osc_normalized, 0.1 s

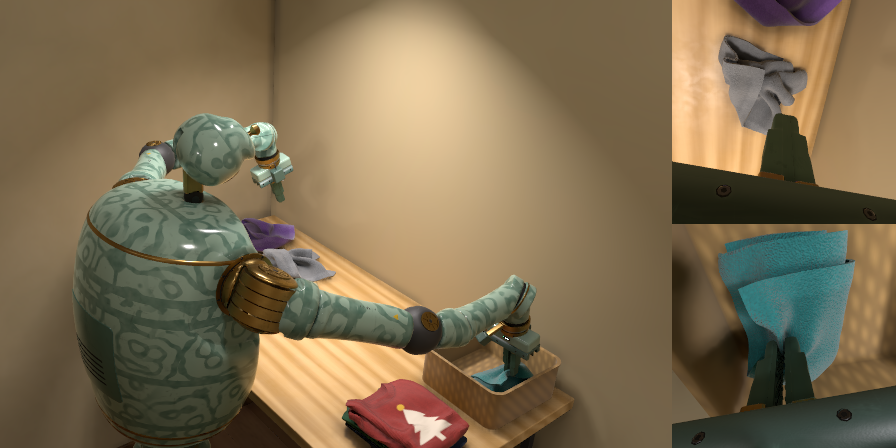R 666 -380 77, 18 0 -98, -1 100 0, 5. L 598 430 228, 34 0 -94, 94 -10 33, 0. Base. Camera -548 -1109 1041, 60 68 -42, 76 -64 6

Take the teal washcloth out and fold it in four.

[0.000, 0.002, 0.073, 0.000, 0.000, 0.000, 0.95, 0.000, 0.000, 0.000, 0.000, 0.000, 0.000, 0.99, 0.000, 0.000, 0.000]
